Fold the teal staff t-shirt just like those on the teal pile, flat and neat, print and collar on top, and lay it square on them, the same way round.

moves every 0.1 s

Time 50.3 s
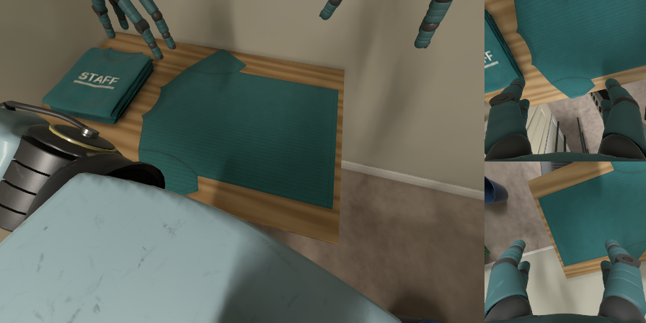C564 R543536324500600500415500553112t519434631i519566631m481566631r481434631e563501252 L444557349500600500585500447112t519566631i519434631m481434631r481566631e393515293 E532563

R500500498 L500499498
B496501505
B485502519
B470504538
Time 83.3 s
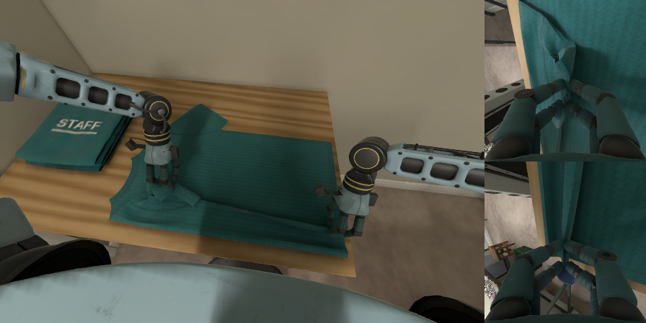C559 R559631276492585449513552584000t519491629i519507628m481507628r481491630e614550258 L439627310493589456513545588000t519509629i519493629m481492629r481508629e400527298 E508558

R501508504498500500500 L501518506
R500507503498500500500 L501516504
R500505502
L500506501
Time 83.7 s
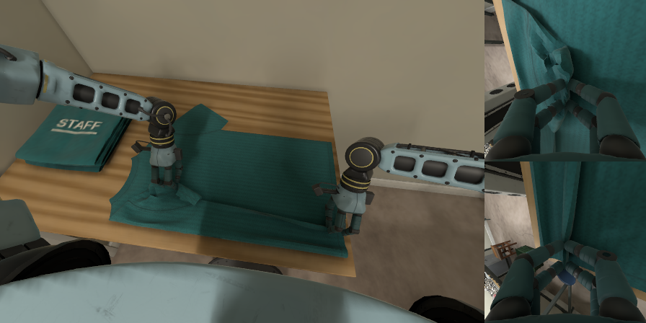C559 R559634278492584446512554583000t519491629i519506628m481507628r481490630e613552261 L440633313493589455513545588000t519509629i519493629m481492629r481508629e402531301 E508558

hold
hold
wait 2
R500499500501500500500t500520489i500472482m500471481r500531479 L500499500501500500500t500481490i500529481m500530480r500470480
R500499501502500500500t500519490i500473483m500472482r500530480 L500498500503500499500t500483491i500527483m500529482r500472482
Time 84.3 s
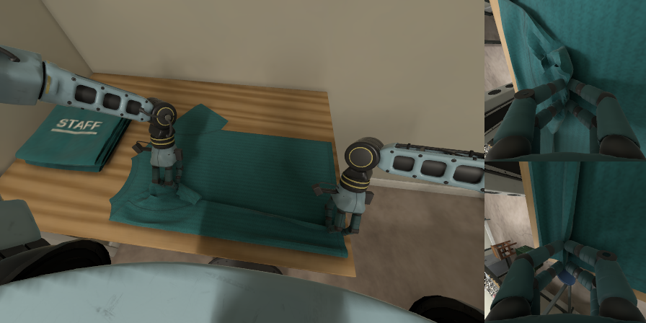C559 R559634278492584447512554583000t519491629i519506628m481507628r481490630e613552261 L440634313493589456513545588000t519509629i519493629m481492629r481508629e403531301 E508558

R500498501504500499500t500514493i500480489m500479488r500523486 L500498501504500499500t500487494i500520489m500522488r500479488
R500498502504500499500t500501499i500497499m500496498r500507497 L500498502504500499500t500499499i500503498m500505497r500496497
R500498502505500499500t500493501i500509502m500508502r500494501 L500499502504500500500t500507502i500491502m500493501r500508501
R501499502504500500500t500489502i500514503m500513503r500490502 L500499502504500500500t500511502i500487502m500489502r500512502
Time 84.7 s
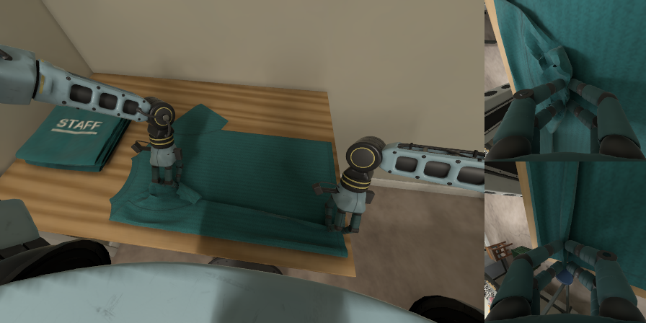C559 R559634279493587451513550586005t519488629i519509629m481510629r481489630e613551260 L440634314494591460514541590005t519512630i519490629m481490629r481510629e402530300 E508558

R501499502505500500500t500488502i500516503m500515503r500487502 L500499502505500500500t500513502i500484502m500486502r500514502
R501499502505500499500i500510502m500510502 L500499502505500499500t500508501i500490501m500490501r500510501
R500498501505500499500t500495500i500506500m500506500r500494500 L500499502505500499500t500505500i500494500m500493500r500506500
R500498502505500499500i500503500 L500499502505500499500t500502500m500497500r500503500
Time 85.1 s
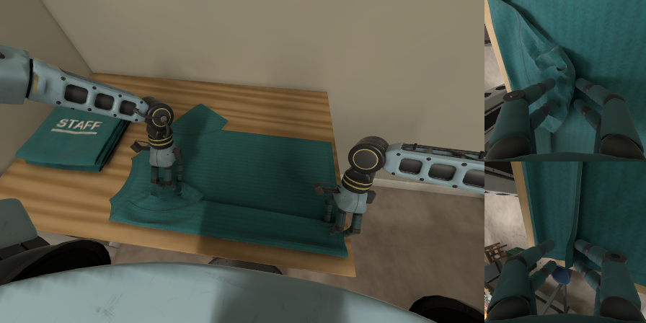C559 R560634280493589454513546588027t519478631i519521631m481522631r481478631e614551259 L440633315494593464514537592028t519522631i519478631m481478631r481522631e401529299 E508558

R500498505505500499500t500499500 L501499505506500499500
R501499508506500499500e500495501 L502499509507500499500i500499500
R501499511507500499500 L502499513508500499500
R502500512508500499500 L502499514509500499500
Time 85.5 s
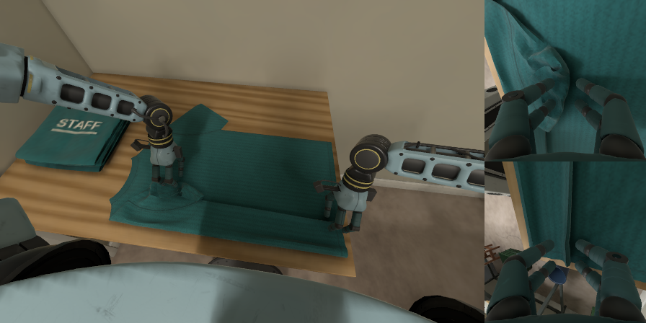C559 R560633283494592461514539591029t519477631i519523631m481523631r481477631e614549258 L440633318495596471514529595030t519523631i519477631m481477631r481523631e401527298 E508558

R502500512508500499500 L502500514509500499500
R502499512509500499500 L502500514509500498500
R502499512509500499500 L502500514509500498500
R501499512509500499500 L502499515509500499500e498500499
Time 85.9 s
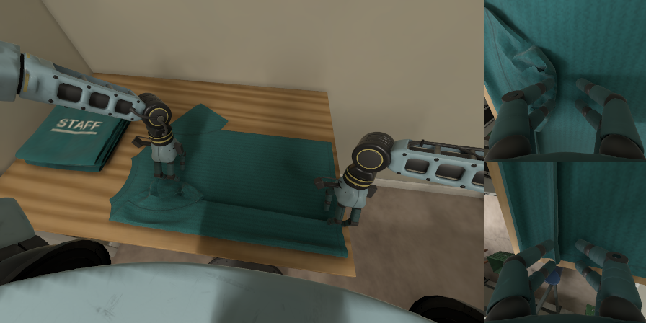C559 R561633287495595469514532594029t519477631i519523631m481523631r481477631e615549257 L441633322497598480515521597030t519523631i519477631m481477631r481523631e401526298 E508558

R501500512508500499500 L502500515509500499500e498500499
R502500512508500499500 L502500514509500499500e499499499
R502500513508500499500 L502500514510500499500
R502499512508500499500 L502499514510500499500
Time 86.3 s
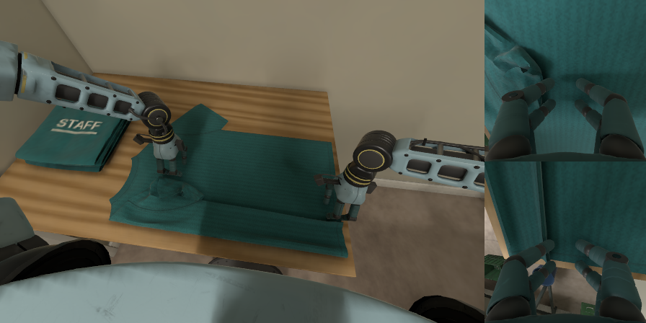C559 R561633291497597478514522596030t519477631i519523631m481523631r481477631e615548257 L442634328498600491515509598030t519523631i519477631m481477631r481523631e400526298 E508558

R502499512508500499500 L502500514510500499500
R502498512508500499500t500498500i500502500m500502500r500498500 L502498514509500498500t500502500i500498500m500498500r500502500
R501491513508500499500 L501491512
R501483512508500499500t500496500i500504500m500503500r500497500 L501482509t500503500i500497500m500496500r500504500
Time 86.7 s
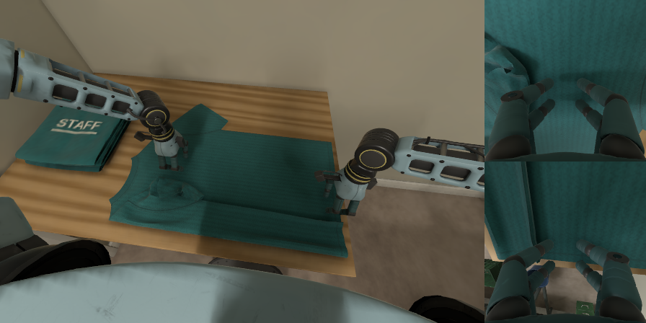C559 R562633295497599485515515598032t519476631i519524631m481524631r481476631e615548256 L442633332500600499515501599032t519524631i519476631m481476631r481524631e400525297 E508558

R501475512507500499500 L501475506
R502472512507500499500t500496500i500504500m500504500r500496500 L501471504t500504500i500496500m500496500r500504500
R502471512506500499500 L501470505t500503500
R502472512506500499500t500497500i500504500m500504500r500496500 L501470505t500504500i500496500m500496500r500504500
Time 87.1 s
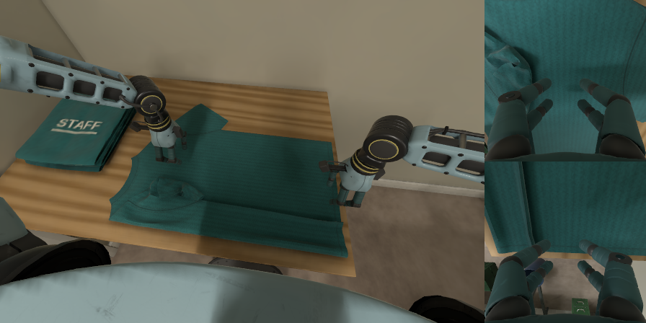C559 R563625300499600493515507599040t519472631i519528631m481528631r481472631e616546254 L443625335500600500515500599039t519528631i519472631m481472631r481528631e399522294 E508558

R501472512506500499500e500488498 L500471505
R501473511506500499500 L500472504
R501480508 L500480503
R501488504 L500488501
